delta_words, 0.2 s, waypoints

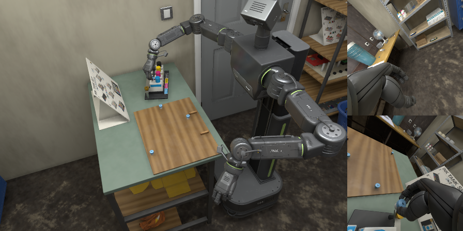R -206 953 1358, 0 100 0, -45 0 -89, 14, tips 14 24 104, 21 50 105, 6 50 105, -8 35 47, -18 35 43. L 110 896 503, 0 100 0, 61 0 80, 39, tips 13 -13 105, 20 -65 106, 6 -65 105, -9 -34 56, -18 -33 50. Base. Camera 1127, -5 69 72, 100 7 0

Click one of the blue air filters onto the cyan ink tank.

R left 17 down 11 away 56 close 14t503523491i497487495m499489495r500499501l500500500 L open 1t500500500i500500500m500499500r500500500l500500499 B500500500
